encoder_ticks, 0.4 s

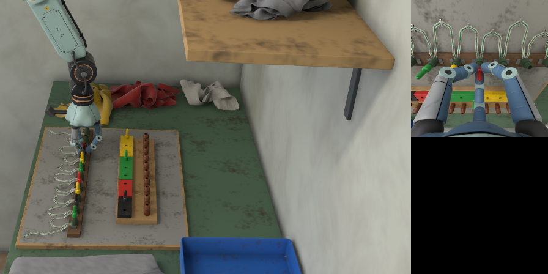R joints -7 36 112 -2 26 -50, 450 60 866, 1 0 -100, 51 86 0, 6, tips 0 -11 146, 10 6 146, -9 6 146. Torso joints 305. Base. Camera 556 -1575 1861, 13 86 -50, 99 -10 8
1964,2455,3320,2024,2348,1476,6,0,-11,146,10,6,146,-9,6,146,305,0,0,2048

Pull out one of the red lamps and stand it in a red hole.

1970,2415,3316,2028,2393,1466,0,0,3,139,-9,-5,134,8,-4,135,306,0,0,2048
